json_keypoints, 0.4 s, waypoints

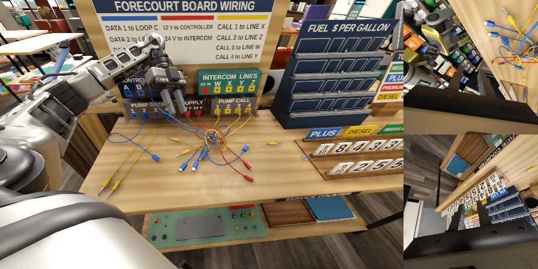R 445 -330 241, 64 0 -77, 0 100 0, 27. L 391 302 224, -39 -65 -65, 91 -19 -36, 34. Base. Head 32 43. Camera 110 43 471, 62 38 -68, 52 -85 0
{"right": {"points": [367.8, -329.7, 333.3, 444.6, -353.6, 241.2, 444.7, -306.1, 241.2]}, "left": {"points": [438.0, 379.9, 301.6, 415.2, 296.8, 213.9, 366.3, 306.9, 233.4]}, "base": [0.0, 0.0, 0.000], "head": [0.551, 0.750]}

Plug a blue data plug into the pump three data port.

{"right": {"points": [367.9, -329.8, 333.4, 444.8, -353.7, 241.3, 444.9, -306.2, 241.3]}, "left": {"points": [464.0, 340.2, 306.1, 424.0, 263.1, 219.1, 380.8, 293.5, 228.5]}, "head": [0.549, 0.750]}
